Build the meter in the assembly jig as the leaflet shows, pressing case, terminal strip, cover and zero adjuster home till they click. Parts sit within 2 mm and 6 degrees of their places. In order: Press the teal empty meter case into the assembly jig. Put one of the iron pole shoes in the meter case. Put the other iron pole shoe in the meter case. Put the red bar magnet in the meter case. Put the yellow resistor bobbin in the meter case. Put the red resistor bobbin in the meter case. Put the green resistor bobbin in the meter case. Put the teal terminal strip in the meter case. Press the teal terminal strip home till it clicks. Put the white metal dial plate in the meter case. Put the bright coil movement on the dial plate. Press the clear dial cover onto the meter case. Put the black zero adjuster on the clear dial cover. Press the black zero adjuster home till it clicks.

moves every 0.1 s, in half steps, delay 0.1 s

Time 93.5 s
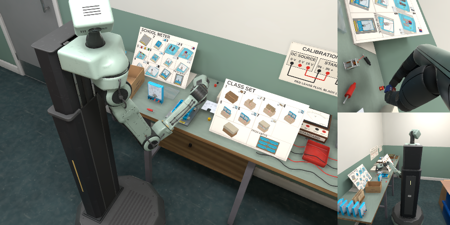C543 R560763580551572546474462589001t519542649i521572650m508554576r486551567e479770484

R495502457514492473500
R499502481508496488500
hold
hold
hold
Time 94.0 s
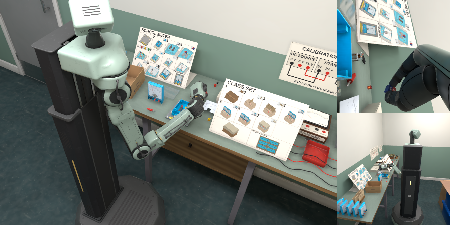C543 R559761570560555558460458582001t519542649i521572650m508554576r486551567e470773476

hold
R501494498
R501486498e500486500
R500478500t503513496e498474499
R500470500e498466499
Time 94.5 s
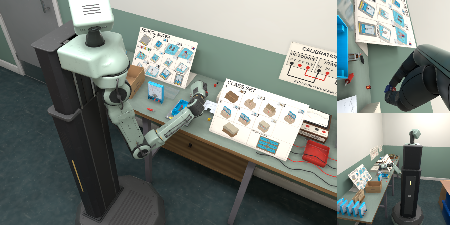C543 R559759570560556558460458582001t519542649i521572650m508554576r486551567e471772476

R498464499e498462499
R500456500e500460500
R500450500e504460501
R500452500e504460501
R500458500e500460500
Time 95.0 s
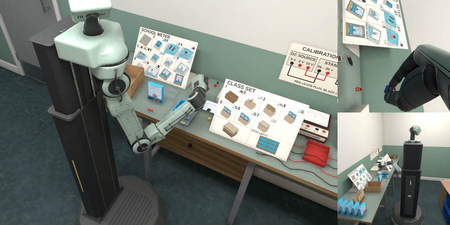C543 R559747570560556558460458582001t520543649i521572650m508554576r486551567e471761476

R500458500e500460500
R500462500e500460500
R500462500e500460500
R500460500e500460500
R500460500e500460500
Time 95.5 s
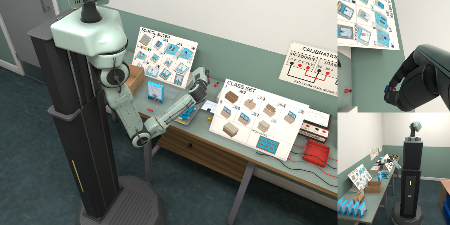C543 R559736570560556558460458582001t520543649i521572650m508554576r486551567e471750476

R500458500e500460500
R498460499e498460499
R498460499e500460500
R500460500t501512496e500460500
R500462500e500460500
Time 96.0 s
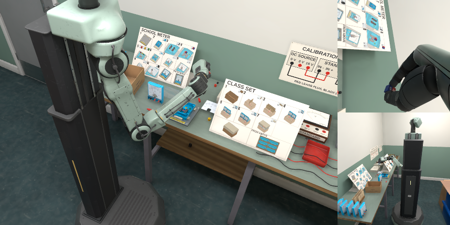C543 R559724570560556558460458582001t520543649i521572650m508554576r486551567e471739476

R501460498e500460500
R501460498e500460500
R500460500e500460500
R500460500e500460500
R500460500e500460500
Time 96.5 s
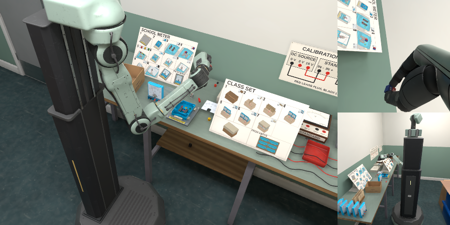C543 R559713570560556558460458582001t520542648i521572650m508554576r486551567e471727476

R500460500e500460500
R500458500e500460500
R500458500e500460500
R500462500e500460500
R500462500e498460499
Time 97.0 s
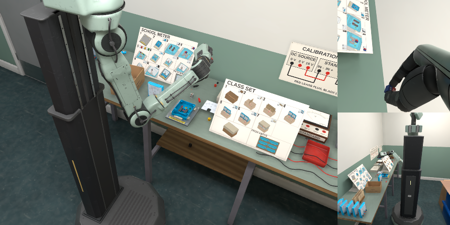C543 R559702570560556558460458582001t520542648i521572650m508554576r486551567e471716476

R500460500e500460500
R500460500e500460500
R500466500e496460499
R498476499e495464496
R498486499e496478499
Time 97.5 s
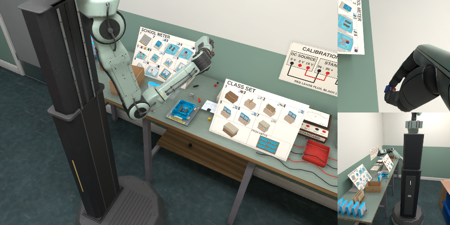C543 R559692570560556558460458582001t520542648i521572650m508554576r486551567e471705476

R500492500
hold
hold
hold
R499518487490496499500
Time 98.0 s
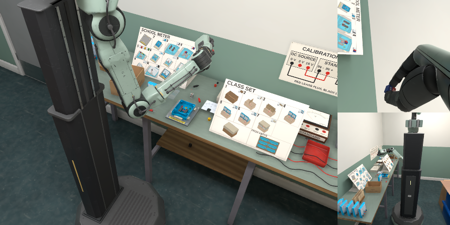C543 R559690570560556558460458582001t520542648i521572650m508554576r486551567e471702476

R499540473479494501500
R500560463476492504500
R500576454474492505500
R498584448471490507500
R496586445471488507500
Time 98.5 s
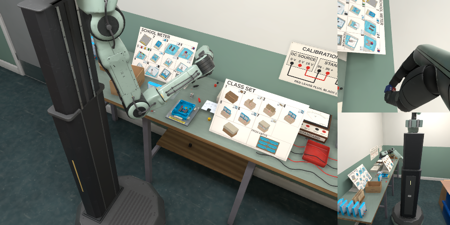C543 R559706560555568549455474586001t520542648i521572650m508554576r486551567e471702475

R496586445473488509500
R494586445473488509500
R493584444473488509500
R491584444472486511500
R489584443473484513500
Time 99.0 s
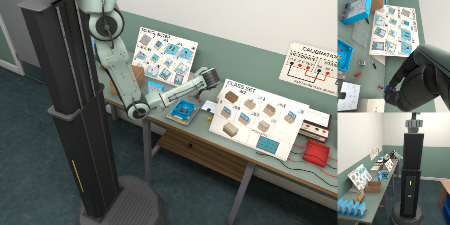C543 R557731544544582536446492584001t520542648i521572650m508554576r486551567e472702473

R488584445475484514500
R488584445475482516500
R490584445474480518500
R490586447476478518500
R490586454478478519500
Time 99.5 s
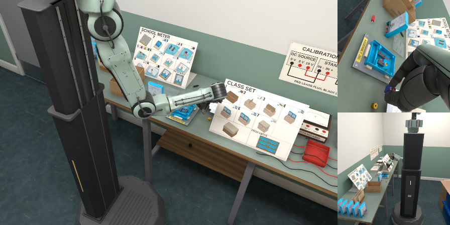C543 R553756528525594522432502573001t520542648i521572650m508554576r486551567e478700474

R493576465481480518500
R496564476483482516500
R498554483488486513500
R498544491492492508500
R499532498
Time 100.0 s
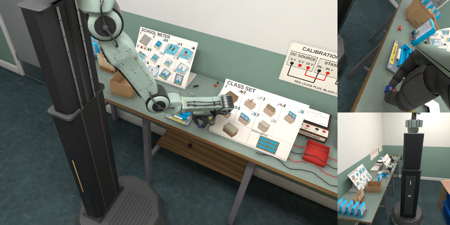C543 R550776519508599511420500560001t520542648i521572650m508554576r486551567e493695477

R498514499
R500502500500500500500
hold
hold
R500506500
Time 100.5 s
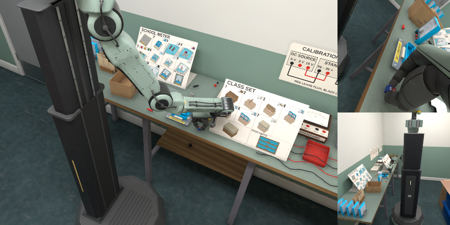C543 R550779519507599510420500559001t520542648i521572650m508554576r486551567e496693478

R500510500
R500512500
R500510500
R500506500
hold
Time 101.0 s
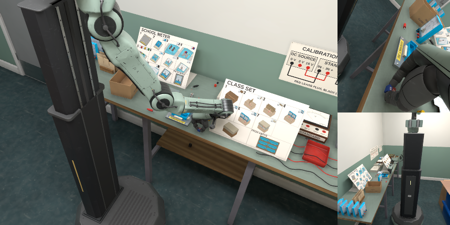C543 R550782519507599510420500559001t520542648i521572650m508554576r486551567e497693479

hold
Rt501506498i501494498
Rt500499500i500499500
Ri500501500
hold
Rt500500499i500502500
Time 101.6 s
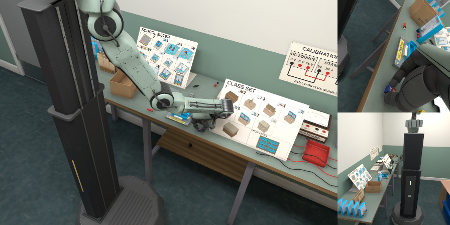C543 R550782519507599510420500559004t519540649i521573650m508554576r486551567e497693479

Rt500499500
Rt500495500i499506500m500500501r500500501
Rt500493500i499508500m500501504r500498506
Rt500495500i498508500m500498508r500499506
Ri499505500m500499505r500499506
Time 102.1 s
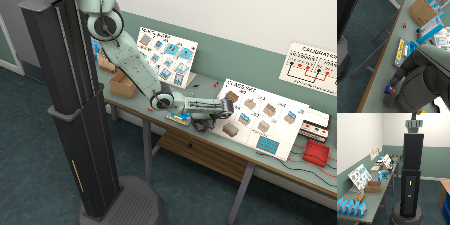C543 R550782519507599510420500559013t519535648i520580650m508554579r487550571e497693479

R500486500i500500501m500499507r500499506
R500462500i500498500m500500507r500499506
R500446500i500496500r500499504
R500446500
R500460500i500498500
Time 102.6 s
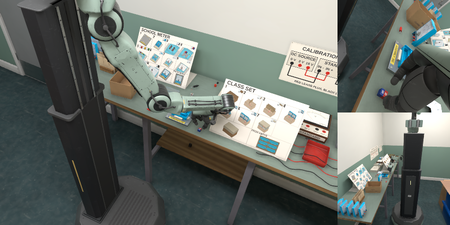C543 R550773519507599510420500559013t519534649i520580650m508552589r487549579e494694478

hold
R500498500
hold
hold
R500496500501514502500t500499500i500501500
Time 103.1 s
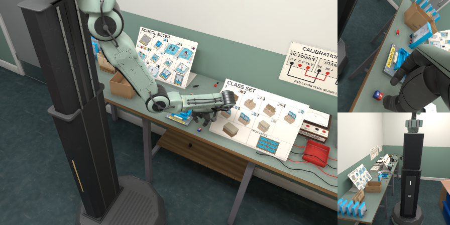C543 R550770519507599510420500559013t519533649i520579650m508553589r487548579e493695477

R501494502501530502500
R501490504501540504500
R500486506502548507500t500499500
R500484508503554505500
R499482510503554505500
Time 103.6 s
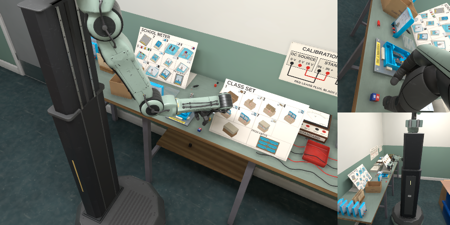C543 R551767520506599509441497580014t519533649i520580650m508553589r487548579e487698474

R499482510503554505500
R500484508501554504500
R500486508501554504500
R500484508501554504500
R500486506501556502500
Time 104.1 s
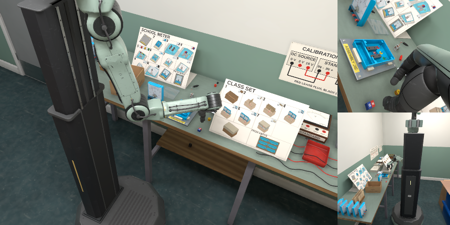C543 R551762523504600506495494600015t519532649i520580650m508553589r487548579e472702471

R500488506501556502500
R499488504501554502500
R499490502501554502500
R499492502501554502500
R498494499501554504500
